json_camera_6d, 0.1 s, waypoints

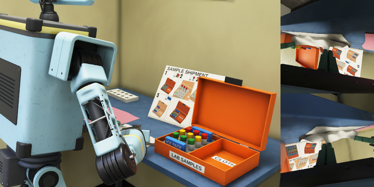R -3 182 1465, 14 10 98, -99 -5 14, 2. L -109 143 1595, 92 37 14, -3 -29 96, 3. Base. Camera 636, 2 -96 -28
{"right": {"position": [-0.003, 0.182, 1.465], "rotation": [-0.067, 0.993, -0.096, -0.988, -0.053, 0.143], "gripper": 0.002}, "left": {"position": [-0.109, 0.143, 1.595], "rotation": [-0.393, 0.884, 0.254, -0.034, -0.290, 0.956], "gripper": 0.003}, "base": [0.000, 0.000, 0.000]}

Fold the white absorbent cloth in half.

{"right": {"position": [-0.011, 0.191, 1.456], "rotation": [-0.066, 0.993, -0.096, -0.988, -0.052, 0.143], "gripper": 0.002}, "left": {"position": [-0.122, 0.151, 1.588], "rotation": [-0.393, 0.883, 0.254, -0.034, -0.290, 0.956], "gripper": 0.004}, "base": [0.000, 0.000, 0.000]}
